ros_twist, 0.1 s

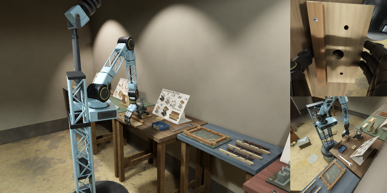R 425 262 863, 0 0 -100, -97 -25 0, 118, tips 0 -73 177, 30 69 179, 0 68 178, -30 68 178. Base. Camera -189 -1561 1564, 36 90 -23, 93 -38 -1

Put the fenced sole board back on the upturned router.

twist: {linear: {x: 0.001, y: 0.001, z: 0.053}, angular: {x: 0.00, y: 0.00, z: 0.00}}
gripper: {position: 0.104}
thumb: {thumb_x: 0.000, thumb_y: 0.000, thumb_z: 0.000}
index: {index_x: 0.000, index_y: 0.000, index_z: 0.000}
middle: {middle_x: 0.000, middle_y: 0.000, middle_z: 0.000}
ring: {ring_x: 0.000, ring_y: 0.000, ring_z: 0.000}
cmd_vel: {linear: {x: 0.000, y: 0.000}, angular: {z: 0.00}}
